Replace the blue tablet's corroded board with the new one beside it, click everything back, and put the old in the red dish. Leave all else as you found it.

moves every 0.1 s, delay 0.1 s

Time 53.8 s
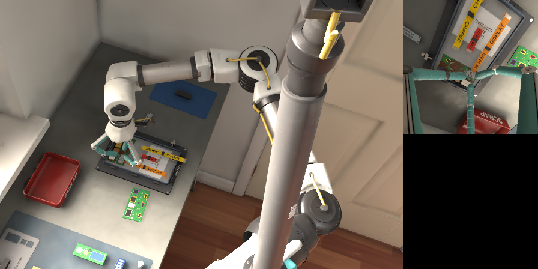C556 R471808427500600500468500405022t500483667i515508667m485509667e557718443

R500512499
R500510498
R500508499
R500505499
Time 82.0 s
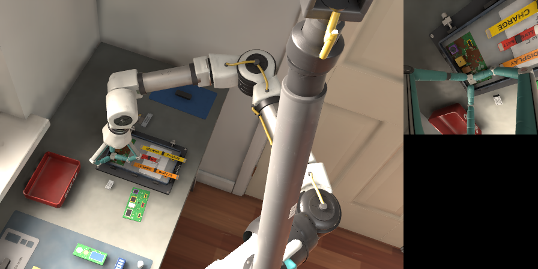C556 R463815429487599506522508403017t500485666i511506667m485509667e557722444

hold
hold
R501497497
hold
hold
R501496497
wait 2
R501495497
hold
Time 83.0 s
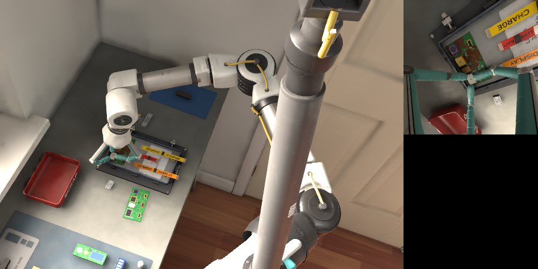C556 R463815429487599505522508403017t500485666i511506667m485509667e557722444

R500497498
R499498499t500510496i484491491m513492493
R499498499
Rt500497507i499500505m500500506
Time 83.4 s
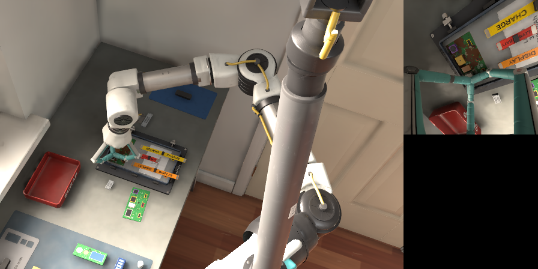C556 R463814428487599506522508403000t500496662i504502664m495503663e557722444

R500498499t500498506m501500505
Rt500500504m502499503
R500499499t500504501m504498500
R500501499t500502499i496498497m503498498
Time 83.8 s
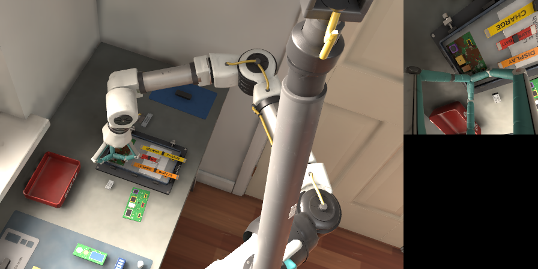C556 R463813428487599506522508403000t500494667i505502669m494503668e557722444

R500502499t500502499i495497497m504498498
R500504499t500502498i494497497
R500504499m504498498
R500504499
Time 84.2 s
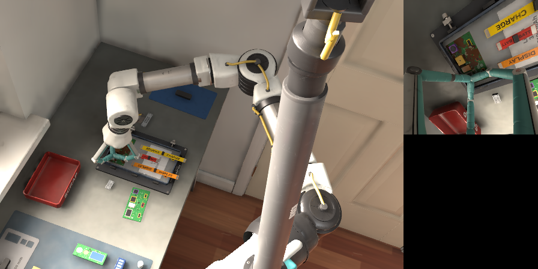C556 R463814428487599506522508403000t500494667i505502668m495503668e557722444

R500504499t500506496i490495494m509495495
Rt500513492i483490489m516491489
Rt500517488i477487483m521488484
Ri478487484m521488485
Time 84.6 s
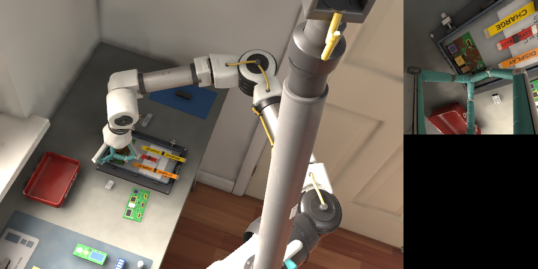C556 R463814428487599506522508403000t500496665i504502666m496502666e557722444

Ri478488485
hold
Rt500515490i479489486m520489487
Rt500506494i488494492m511494492
R500502499499500500500t500493500i503502499m496502499
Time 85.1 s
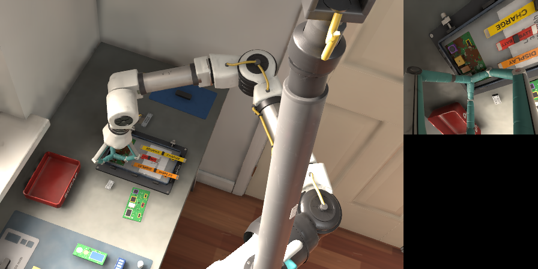C556 R463814428487599506522509403000t500496665i504502666m496502666e557722444

Rt500486502i512507501m488507501
Rt500487503i512508502m488507502
Rt500490504i512508504m491506503
Rt500493503m496503502
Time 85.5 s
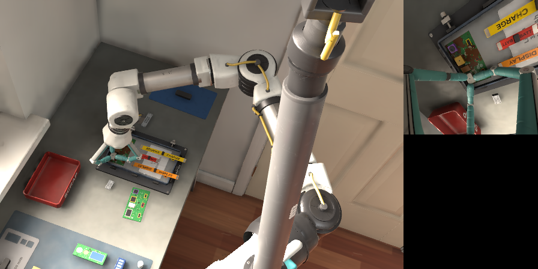C556 R463814428486599505522508403022t500483666i515509667m485508667e558723444

Ri501501500
hold
R500501499
hold
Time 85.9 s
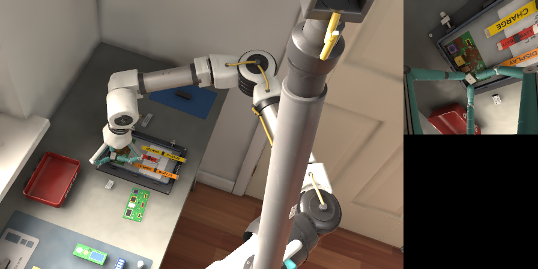C556 R463815428487599505522508403025t500481667i516510667m484509667e558723444

hold
R500495499t500498502
R500489499
R500483499
R500482499t500501499
R500487499t500502499
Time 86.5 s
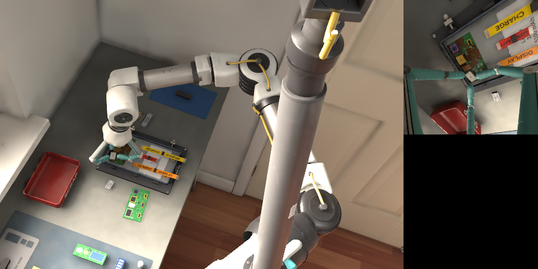C556 R463811428487599505522508403027t500479669i516510667m483510668e558721444

Rm501500500
hold
hold
R500496498500500498500t500497500i502501501m497501500
R500494498499500496500t500492500i507504501m492504500
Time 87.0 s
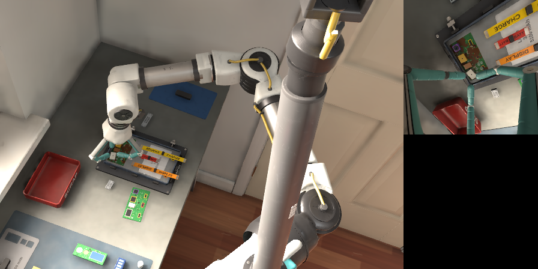C556 R463809429487599505522508403025t500481668i516510667m484510668e558720444

R499494498498500493500t500491500i508504501m492504500
R499496499497500491500i506503500
R499497499497500491500
R499498499498500493500
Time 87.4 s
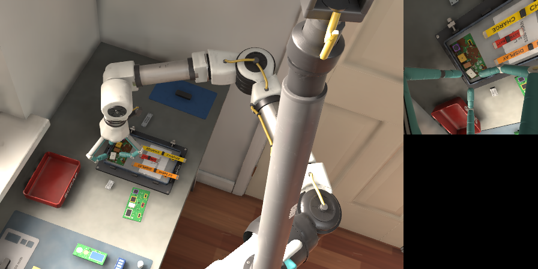C556 R463808428493600503523504403042t500472668i524514668m476514668e555720443

R500499499499500496500
hold
hold
hold
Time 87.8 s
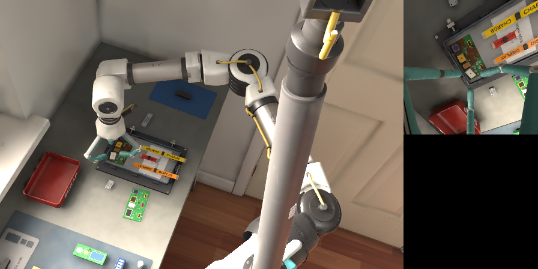C556 R464808428500600500523500403043t500471668i524514668m476514668e551720441

R500499498501499501500t500503500i497498500m503499500
R500499498501497503500t500506500i495497500m505497500
R500499499502494507500
R501499499503493509500t500506500i495497500m504497500
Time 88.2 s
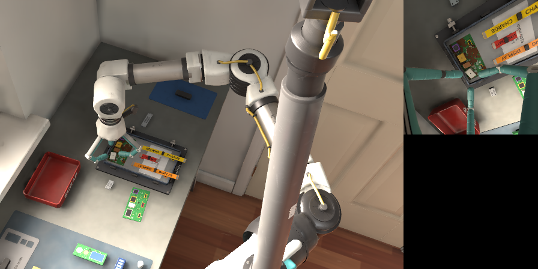C556 R464808428497600501526502403034t500477668i520511668m480512668e553720442

R501500498503493509500t500502499i498499499m502499499
R501500498502495507500t500505497i495497497m505497497
R500501498501497504500t500501499i499499499m501499499
Rt500504498i495497498m504498498
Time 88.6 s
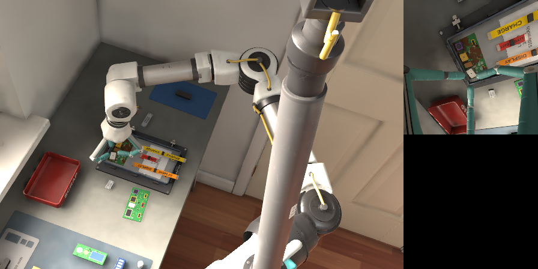C556 R463808428487599503532507406024t500481666i516509666m484509666e558720444

Rt500499502i501501502m499501502
Rt500502500i497499500m503499500
Rt500498502i502502502m499501502
hold
R500503499m498501501
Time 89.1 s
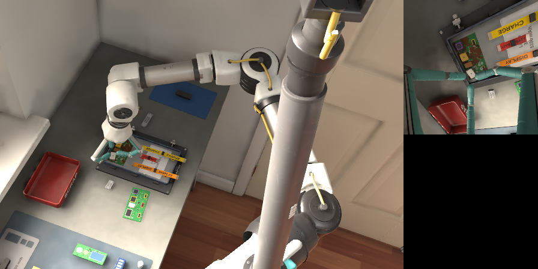C556 R463808428487599503532507406023t500482667i515509667m485509667e559721444

R500507499501499501500
R500511499
R500512499
R500510499500500500500
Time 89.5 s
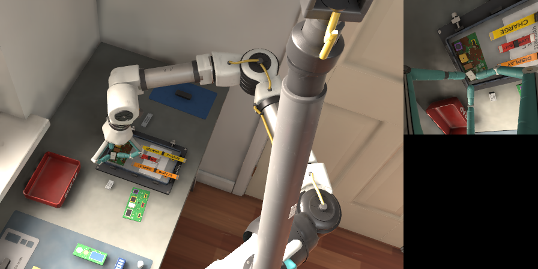C556 R463812428486599504533508406025t500481668i516510668m483510668e559722444

R500508499
R500505499
R500504499
hold
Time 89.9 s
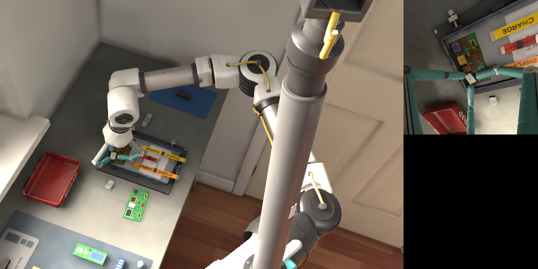C556 R463814428486599504533508406025t500481668i516510668m484510667e559724444

hold
R500500499
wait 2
Rt500505500i496497500m503498501
hold
Rt500505500i496497500m504498501
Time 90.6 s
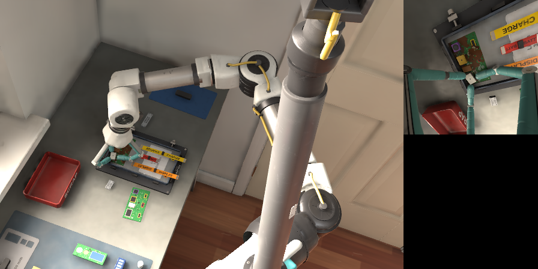C556 R463814428486599504533508406020t500484668i513508668m485509667e558724444

Rt500499500i496497500m499500500
Ri496498500m499500500
Ri495498500
Rt500503498i498499498m504498498
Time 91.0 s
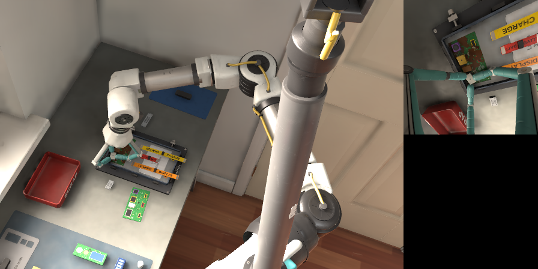C556 R463814428486599504533508406018t500483668i510506668m484509668e558724444

Rt500506497i496498497m506497497
Ri496497496m507496496
R500498499t500507498i495497497m508495497
R500496498t500507497i494496496m508495496
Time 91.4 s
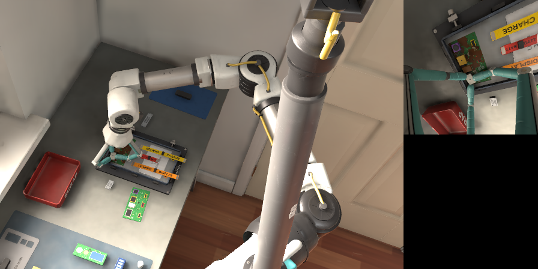C556 R463815428486599504533508406017t500484667i510506667m484509667e558724444

R500493499m509495496
R500491498
R500490499
R500492498
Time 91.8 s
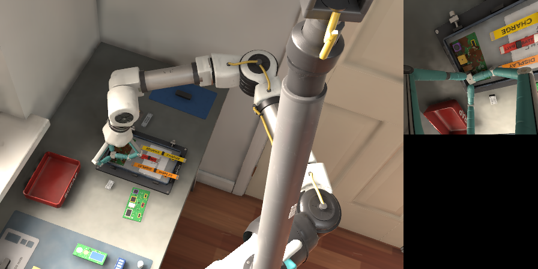C556 R463812428486599504533508406017t500484667i510506667m484509668e559723444

hold
hold
R500498499
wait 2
R499497496
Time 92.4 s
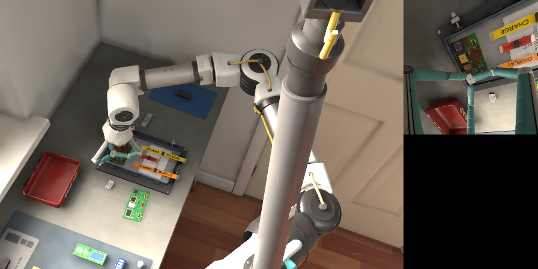C556 R463811428486599504533508406017t500484667i510506667m484509668e559722444

R498496491500501500500
R496495480500503500500
R494496469500505500500e484493494
R492497456500507500500
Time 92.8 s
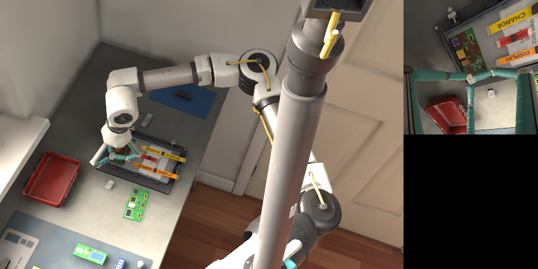C556 R462810423486599504530508405017t500484667i510506667m484509668e556721443

R490499448500508500500
R490500443500509500500t500508496i494497497m509494495
R490502444500509500500
R491507452500507500500
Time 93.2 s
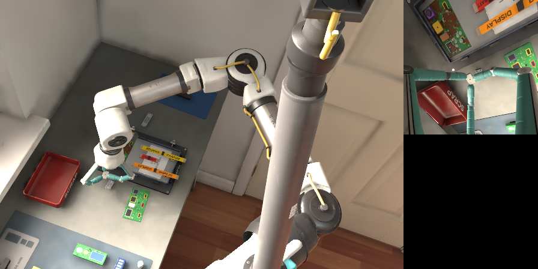C556 R459810405487599506520508402017t500484667i510506667m484509668e546718439

R493513462500506500500
R496515476
R498513487
R499510494
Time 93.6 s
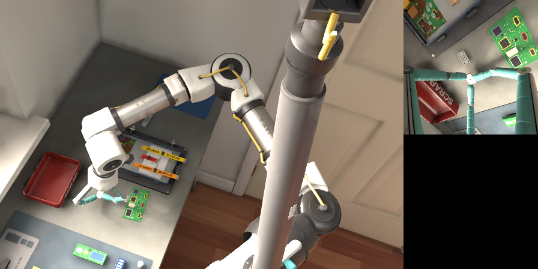C556 R457814395487599507515509401017t500484667i510506667m484510668e540719436

R500508497
R500506499
hold
R500501499
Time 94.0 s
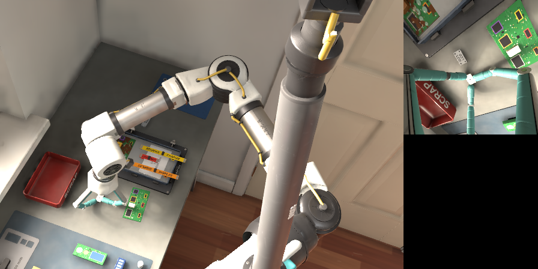C556 R457817394487599506515508401017t500484667i510506667m484510668e539721436

R500500499
hold
hold
Rt500504498i497498499m505496498
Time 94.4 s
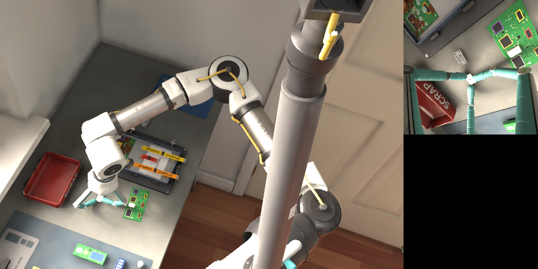C556 R457818395487599506515508401017t500484667i510507667m484510668e539721436

Rt500500501i500499500m500499500
Rt500499500i501500500m499500500
Rt500498500i502501500m498501500
Rt500497500
hold
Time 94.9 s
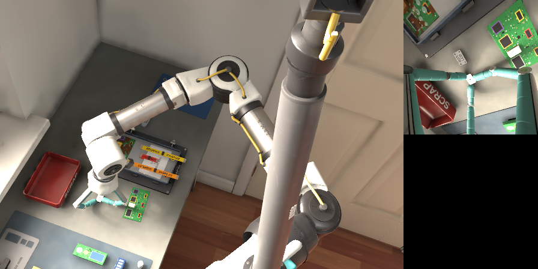C556 R457818395487599506515508401020t500483667i511507667m483510668e539721436

R500496499i502501500m501500500
R500492499t500501500
R501484503t500501500i503502500
R502476509i504502500m501499500
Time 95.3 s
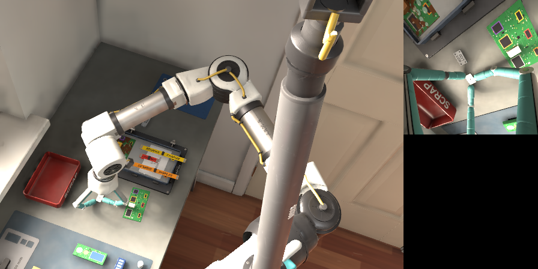C556 R457817395487599506515508401022t500481667i512508667m483510668e539721436

R505475522499499499500
R509481538497499499500e529496513
R513489552497498499500
R514494561497498499500
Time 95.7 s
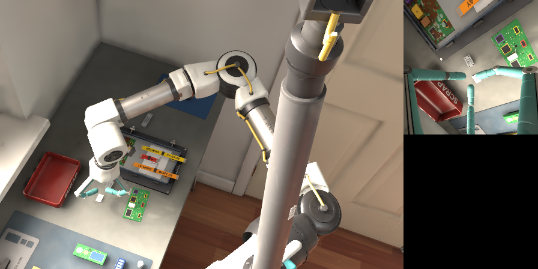C556 R458810401488599505516507401024t500482667i516510667m484510668e544718438

R515497563497497498500
R515498564496498498500
R515499562496498499500
R515499560497498499500
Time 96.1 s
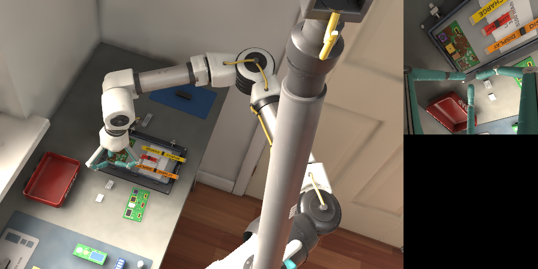C556 R464808426490599499519501402024t500482667i516510667m484510668e559722444

R512499551498498499500
R509499538499498499500
R506499522
R503499510
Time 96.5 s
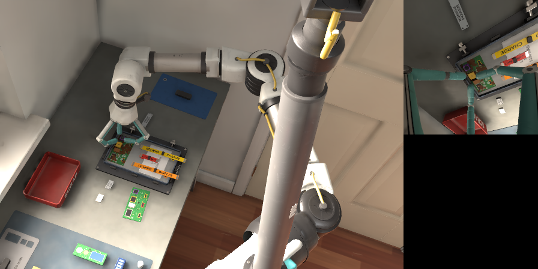C556 R468809442491599496521498402024t500482667i516510667m484510668e564724446

R500499503500500500500
hold
hold
R500498498
